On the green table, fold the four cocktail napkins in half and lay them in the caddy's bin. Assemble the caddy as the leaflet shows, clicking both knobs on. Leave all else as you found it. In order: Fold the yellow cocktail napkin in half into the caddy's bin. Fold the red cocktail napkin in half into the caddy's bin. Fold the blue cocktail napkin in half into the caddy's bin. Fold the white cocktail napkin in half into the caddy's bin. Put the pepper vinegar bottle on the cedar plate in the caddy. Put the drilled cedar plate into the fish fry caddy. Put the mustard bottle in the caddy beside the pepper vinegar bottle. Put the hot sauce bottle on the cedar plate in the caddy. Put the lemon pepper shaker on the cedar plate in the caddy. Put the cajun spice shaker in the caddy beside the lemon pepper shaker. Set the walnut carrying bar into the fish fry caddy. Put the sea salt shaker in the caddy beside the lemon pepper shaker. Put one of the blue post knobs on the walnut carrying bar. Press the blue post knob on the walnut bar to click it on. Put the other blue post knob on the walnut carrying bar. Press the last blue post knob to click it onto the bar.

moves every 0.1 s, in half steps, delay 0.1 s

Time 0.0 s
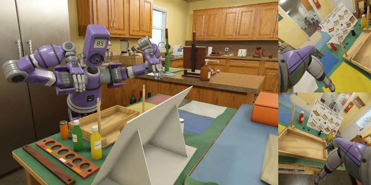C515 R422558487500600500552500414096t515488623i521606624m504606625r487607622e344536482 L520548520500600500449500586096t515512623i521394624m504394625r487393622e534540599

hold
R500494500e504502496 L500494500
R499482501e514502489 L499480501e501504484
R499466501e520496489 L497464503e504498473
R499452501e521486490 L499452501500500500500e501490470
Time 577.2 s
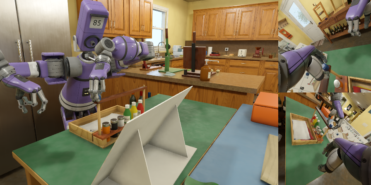C515 R403560408500600500599500511040t530526624i524583626m507579626r490539569e329533450 L460552425503600494506506600033t515477623i524429625m506428625r490460565e511510508

Rt524563457i501547475m498564478r493589537 L500510503
Rt494554460i500527480m498544476r494594503
Rt485532477 Lt501508501
Rt492511491i499500501m499500500r499521486 Lt498494500
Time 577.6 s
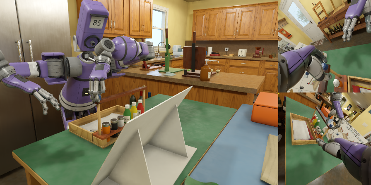C515 R403560408500600500599500511033t565596579i526640601m505649607r483630611e329533450 L460553425503600495506505600043t517487625i524429625m506428625r490460566e511511508

Rt499496504i495481517m499478515r500502498 Lt498491499
Rt496481511i491450528m499432519r501466517
Rt485467513i492422522m501404486r505418506
Rt472457504i496429509m502420459r507407466 Lt499497500
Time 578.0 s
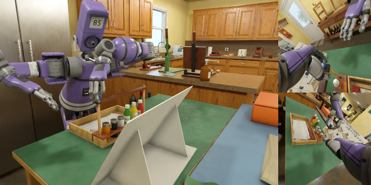C515 R403560408500600500599500511000t556591584i519609623m503604626r483620615e329533450 L460553425503600494506506600035t516480624i524429625m506428625r490460566e511511508

Rt469460494i500456498m502461456r506438447
Ri501482497
Rt489487498
Rt496497498i500496499m501500494r500501496 Lt499497500
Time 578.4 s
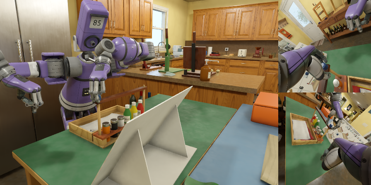C515 R403560408500600500599500511000t524547581i517552626m506543580r490540568e329533450 L460553425503600494506506600035t516479625i524429625m506428625r490460566e511511508

Rt498498499 L500494500
L500482500t498497500
Ri500499500m500500499 L501472499
L501464499500502500500t499500500
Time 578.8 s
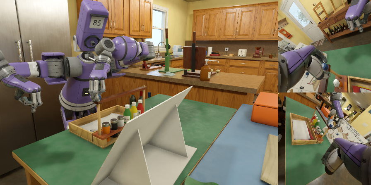C515 R403560408500600500599500511000t522544580i517548625m507544575r490541566e329533450 L460551425503600494506506600032t514476625i524429625m506428625r490460566e511509508

L506464500500504500500t501501500
L511464503501506501500t501502500
L521472504500508503500
L531484505500514503500
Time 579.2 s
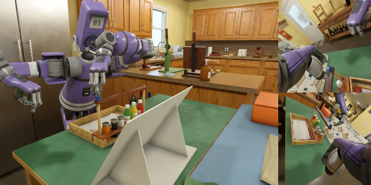C515 R403560408500600500599500511000t521544580i517548625m506544575r490541566e329533450 L461543425502600494509505599033t515477625i524429625m506428625r490460566e511508510

L544494507500518503500
L557498508499520501500e536520529
L569498512499522501500e538520535
L579498519499524501500e541524541
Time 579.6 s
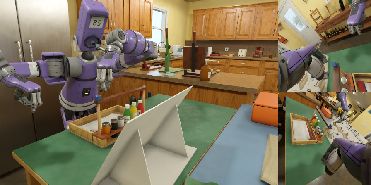C515 R403560408500600500599500511000t521544580i517548625m506544575r490541566e329532450 L471542427500600493522506597034t515478625i524429625m506428625r490460566e518512515

R504496501501500499500 L582500528500526503500
R513488501501500496500 L578504535500528503500
R521480504501502493500 L575510540500530500500
R525476505504502490500 L578520546500532500500
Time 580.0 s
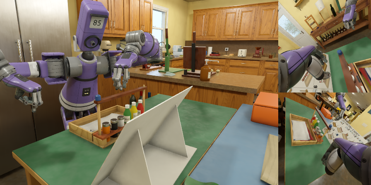C515 R405558408502600501599498511000t521544580i517548625m506544575r490541566e329532450 L487542433497600493540507591034t515478625i524429625m506428625r490460566e527519524

R530474507506502489500 L577528548500534500500
R535472507504502487500 L577536548500534500500e524534535
R542468508504502484500 L570542543501534499500e519530535
R548466511507502482500 L561546538501534499500
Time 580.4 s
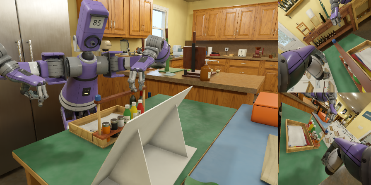C515 R412553410510599504599489509000t521544580i517548625m506544575r490541566e332532448 L503548442496600493561508579034t515478625i524429625m506428625r490460566e532526533

R552466512508502480500 L547552532501530499500
R559470514507504479500 L537558528500522500500
R565476517507504479500 L524564527501516501500
R568484519507504482500 L519572527501512501500
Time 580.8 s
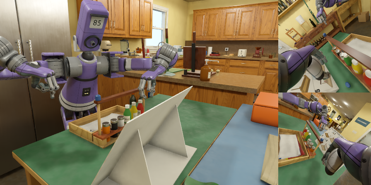C515 R424546413524597508597475506000t521544580i517548625m506544575r490541566e335532445 L512559449495600494574508566034t515478625i524429625m506428625r490460566e534534536

R572492521506504486500 L511576525501510499500e507534524
R571498522503506491500 L506572520501510499500e504528518
R571498522500506497500 L502564516500508500500e503524514
R568498522 L499560510500506500500
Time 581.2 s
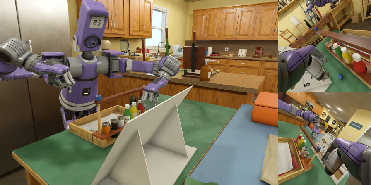C515 R439544417532594511594467502000t521544580i517548625m506544575r490541566e341532441 L514574454495600495579507560034t515478625i524429625m506428625r490460566e535540540

R564498521500504500500e535490481 L500554506
R555498518e527488487 L497548503
R548498517499504499500 L497542503
R541500515499504499500 L497538503
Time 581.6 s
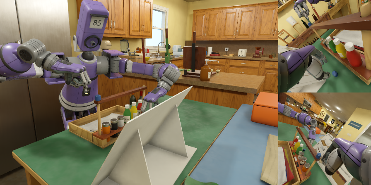C515 R451544421532594510595468500000t521544580i517548625m506544575r490541566e348530438 L514585455495600495580507559034t515478625i524429625m506428625r490460566e535545542

R535502512 L500536503
R531500511501502499500 L499532501
R524500510500502500500 L500526500
R513500504 L500514500
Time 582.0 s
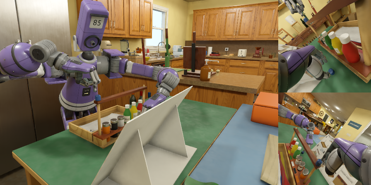C515 R459544424533594509594467498000t521544580i517548625m506544575r490541566e353530436 L514592455495600496580507559034t515478625i524429625m506428625r490460566e535548542

hold
hold
hold
hold
hold
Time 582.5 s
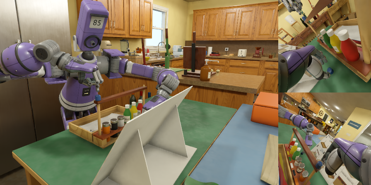C515 R460544424533594509594467498000t521544580i517548625m506544575r490541566e353529436 L514593455495600495580507559034t515478625i524429625m506428625r490460566e534548542

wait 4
R499506501
R499510501
R500512500
R500512500
R501512501
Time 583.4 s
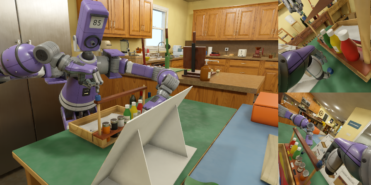C515 R460546424533594509594467498000t521544580i517548625m506544575r490541566e352530436 L514593455495600495580507559034t515478625i524429625m506428625r490460566e534548542

R500508500
hold
hold
hold
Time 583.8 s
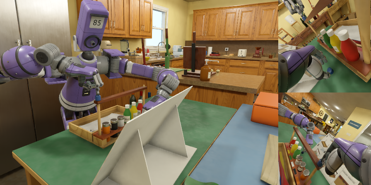C515 R460547424533594509594467498000t521544580i517548625m506544575r490541566e352531436 L514593455495600495580507559034t515478625i524429625m506428625r490460566e534548542

R500502500
R500508500
R500514500i500499500
R500518500
R500522500
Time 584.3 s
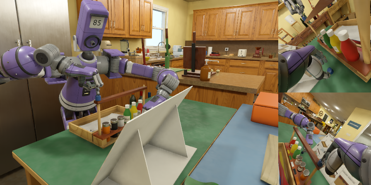C515 R460547424534594508594466498000t521544580i517549625m506544575r490541566e352531436 L514593456495600495580507559034t515478625i524429625m506428625r490460566e534548542

R500526500
R500528500
R500530500i500499500
hold
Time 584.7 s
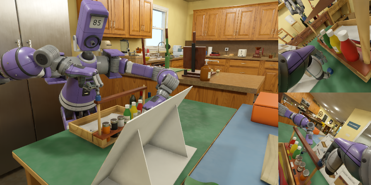C515 R460548424535593508594465498000t521544580i517549625m506544575r490541566e351532436 L514593456495600495580507559034t515478625i524429625m506428625r490460566e534548542

R501532499
R501534499
Ri500497499
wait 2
R501536499i501497499
hold
Ri501497499
Ri500496499
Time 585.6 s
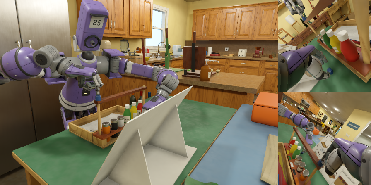C515 R459548424536593508593464498000t521544580i517549625m506544575r490541566e351532436 L514593456495600495580507559034t515478625i524429625m506428625r490460566e534548542

hold
R501530499i500495498
R501518499i500497499 L503506497
R501504499504500507500i501496499 L501510499
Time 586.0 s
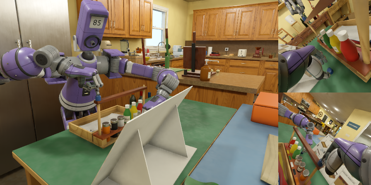C515 R460548424535593508594465498000t521544580i517548624m506544575r490541566e352532436 L514593456495600495580507559034t515478625i524429625m506428625r490460566e534548542

R499488499 L500512497
R497476503503498506500 L499514499
R494468511500494503500i499500500 L500516500
R492470523499492501500i499502501 L501520501
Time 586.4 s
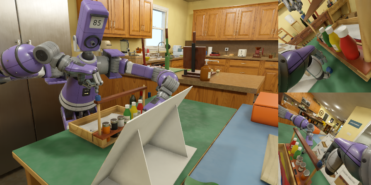C515 R459544425531594510595469499000t521544580i518545624m506544575r490541566e353530436 L514596455495600495580507559034t515478625i524429625m506428625r490460566e534550542

R485476535500490500500 L501520499
R481482545500490500500 L499518499501500501500
R481488551500490500500 L500516500
R482492550501490501500 L501514501
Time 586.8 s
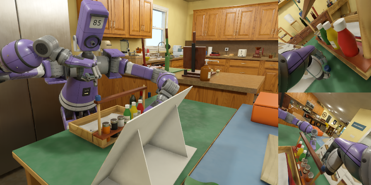C515 R455540434531594512595469505000t521544580i517546624m506544575r490541566e350529437 L514600455494600496580507559034t515478625i524429625m506428625r490460566e534551542

R485496544501492501500e482494507 L501512499
R489498534 L501508499
R493500518 L500504500
hold
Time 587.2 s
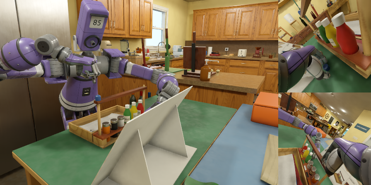C515 R453539441530595513595469509000t521544580i517546624m506544575r490541566e348528438 L514602455494600496580507559034t515478625i524429625m506428625r490460566e533552542

hold
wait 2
Lt500495500i500504500m500504500
Lt500494500i500505500m500505500
Lt500494500i500505500
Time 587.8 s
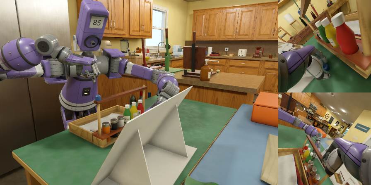C515 R453539441530595513595469509000t521544580i517546624m506544575r490541566e348528438 L514602455494600496580507559030t515476625i524431625m506430625r490460566e533552542

Lt500495500i500505500m500505500
Lt500495500i500505500m500505500
Lt500495500i500505500m500505500
Lt500497500m500505500
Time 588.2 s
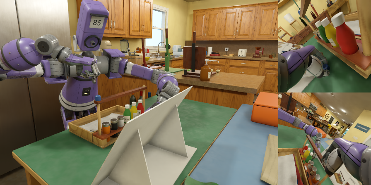C515 R453539441530595513595469509000t521544580i517546624m506544575r490541566e348528438 L514602455494600496580507559018t515470625i524437626m506437625r490460566e533552542

Lt500500499i500500499m500502500
Lt501492498i499504499m500503499
Lt502483495i499508498m499505497r500500497
Lt502481494i499509497m499506496
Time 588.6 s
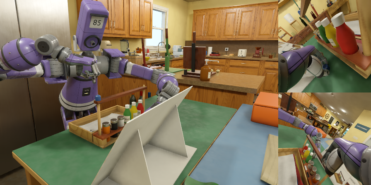C515 R453539441530595513595469509000t521544580i517546624m506544575r490541566e348528438 L514602455494600496580507559016t515469624i524438625m506438625r490460566e533552542

Lt501484495m500506497r500500497
Li498510497m500506498r500500497
hold
Lr500500497
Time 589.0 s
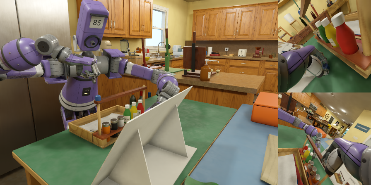C515 R453539441530595513595469509000t521544580i517546624m506544575r490541566e348528438 L514602455494600496580507559013t515467624i524438626m506439625r490460562e533552542

hold
Lr500499497
hold
hold
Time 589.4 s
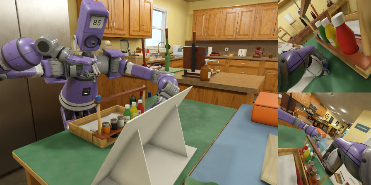C515 R453539441530595513595469509000t521544580i517546624m506544575r490541566e348528438 L514602455494600496580507559013t514467624i524438626m506439625r490459558e533552542

L500488500t502486496r500499498
L501476499e504482501
L501468499
L501468499
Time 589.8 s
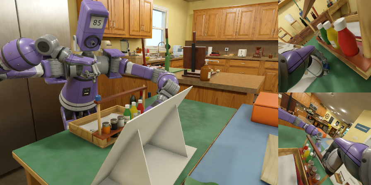C515 R453539441530595513595469509000t521544580i517546624m506544575r490541566e348529438 L514598455494600496580507559013t514467624i524438626m506439625r490458556e534550542

L501462499500498500500
L503458500
L503452500
L500450500
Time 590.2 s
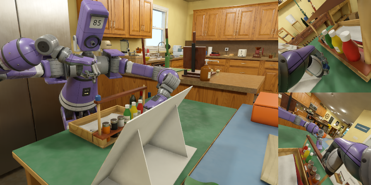C515 R453539441530595513595469509000t521544580i517546624m506544575r490541566e348528438 L515589455494600496580507560013t514467624i524438626m506439625r490458556e535546542

L501444501500498500500
L503436503500496500500
L504430504500494500500e506462506
L503422506500492500500
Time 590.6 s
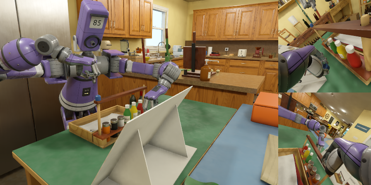C515 R453539441530595513595469509000t521544580i517546624m506544575r490541566e348529438 L515577455494600496578507562013t514467624i524438626m506439625r490458556e536541542

L504418510500490500500
L504420513500488500500
L506422514500486500500
L504430518500486500500t503485496r500499500
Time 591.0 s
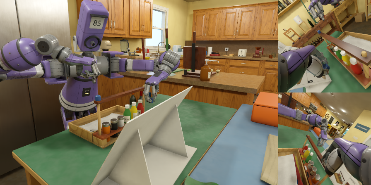C515 R453539441530595513595469509000t521544580i517546624m506544575r490541566e348529438 L516560458495600495573507568013t514467624i524438626m506439625r490458556e536534545

L502432530500480500500
L496438544501474501500e507468555
L493448552501472501500t503484494i498511496e506472559
L489458554500472500500t503482494m500507497
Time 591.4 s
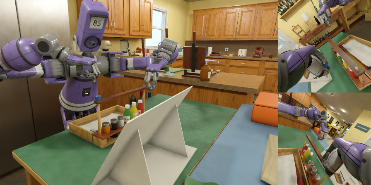C515 R453539441530595513595469509000t521544580i517546624m506544575r490541566e348529438 L516547466496600494560507579013t515467625i524438626m506439625r490457556e538528554

L486474551500474500500t503480492i497513495m500508496
L485488547500476500500t503479492m500509496
L485498541501478501500
L485500535501480501500
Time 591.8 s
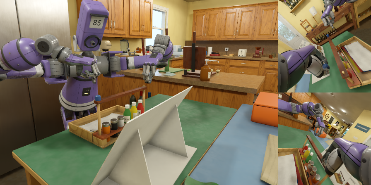C515 R453539441530595513595469509000t521544580i517546624m506544575r490541566e348528438 L513544476497600494545507589013t515467624i524438626m506439625r490457556e538527566

L485502533500484500500
L486504531500486500500
L487506527500486500500
L487508524501488501500
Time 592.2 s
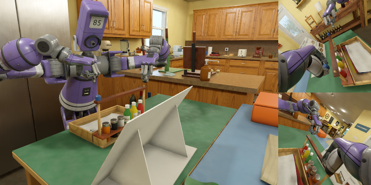C515 R453539441530595513595469509000t521544580i517546624m506544575r490541566e348528438 L510545482498600493535507594013t515467624i524438626m506439625r490457556e537527573

L487510521501488501500
L489510520500490500500
L494506511500494500500
hold
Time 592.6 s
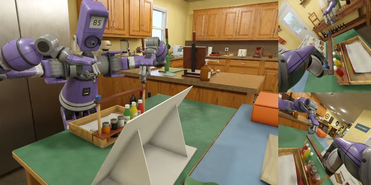C515 R453539441530595513595469509000t521544580i517546624m506544575r490541566e348528438 L508546486498600493528507596013t515467624i524438626m506439625r490457556e537528578

hold
hold
Lt502480493m500508497
hold
hold
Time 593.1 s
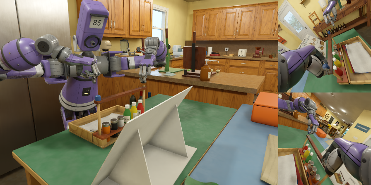C515 R453539441530595513595469509000t521544580i517546624m506544575r490541566e348528438 L508546486498600494528507596013t515467624i524438626m506439625r490457556e537528577

hold
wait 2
L500502500497500503500
L503506500493500507500
L504508501490500510500
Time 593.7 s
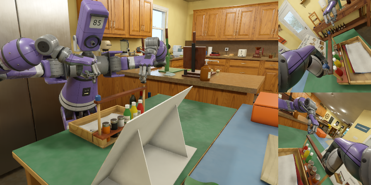C515 R453539441530595513595469509000t521544580i517546624m506544575r490541566e348528438 L508547486496600492528508596013t515467624i524438626m506439625r490457556e537529579

L504510501
L500508500
L500508500
L500506500
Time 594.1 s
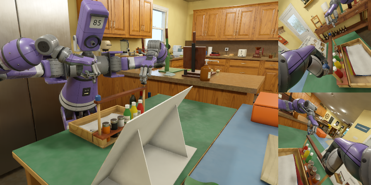C515 R453539441530595513595469509000t521544580i517546624m506544575r490541566e348528438 L508548486493599489527513595013t515467624i524438626m506439625r490457556e536530581

L500506500
L500506500
L500506500
L500504500
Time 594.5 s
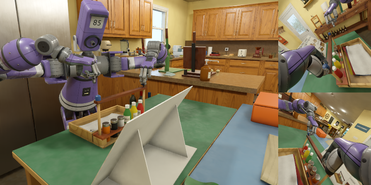C515 R453539441530595513595469509000t521544580i517546624m506544575r490541566e348528438 L508550486493599489527513595013t515467624i524438626m506439625r490457556e536530582

L500504500
L500504500
L500504500
L500504500
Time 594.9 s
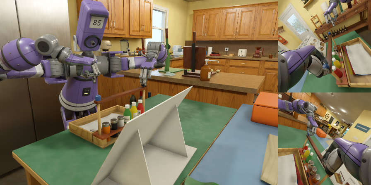C515 R453539441530595513595469509000t521544580i517546624m506544575r490541566e348528438 L508550486493599489527513595013t515467624i524438626m506439625r490457556e536530582

L500504500
L500504500
L500504500
hold
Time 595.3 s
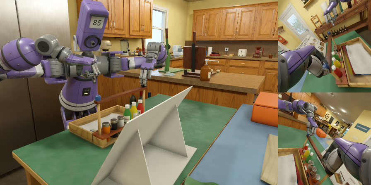C515 R453539441530595513595469509000t521544580i517546624m506544575r490541566e348528438 L508551486493599489527513595013t515467624i524438625m506439625r490457556e536531582

hold
Lt501489497i499508498m500505498
Lt500499500i500501500m500501500
Lt500501500i500499500m500499500
Lt500501500i500498500m500498500
Lt500502500i499498500m500498500
